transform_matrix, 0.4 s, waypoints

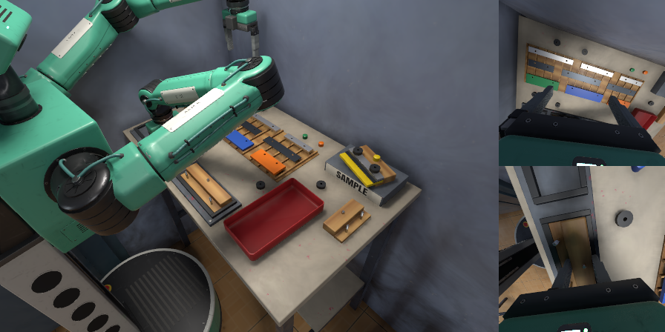R 370 48 32, 0 0 -100, 99 -12 0, 39. L 693 -1 274, 0 0 -100, 0 -100 0, 110. Base. Camera 44 -723 652, 47 55 -68, 70 -71 -9
right matrix: 0.122 0.993 -0.001 0.370 0.993 -0.122 -0.004 0.048 -0.004 -0.001 -1.000 0.032; gripper: 0.039
left matrix: 1.000 0.001 -0.002 0.693 0.001 -1.000 0.001 -0.001 -0.002 -0.001 -1.000 0.274; gripper: 0.110
base: 0.000 0.000 0.000

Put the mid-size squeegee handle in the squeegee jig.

right matrix: 0.123 0.992 0.004 0.370 0.992 -0.123 -0.005 0.048 -0.004 0.005 -1.000 0.032; gripper: 0.054
left matrix: 1.000 0.001 -0.002 0.694 0.001 -1.000 0.001 -0.001 -0.002 -0.001 -1.000 0.273
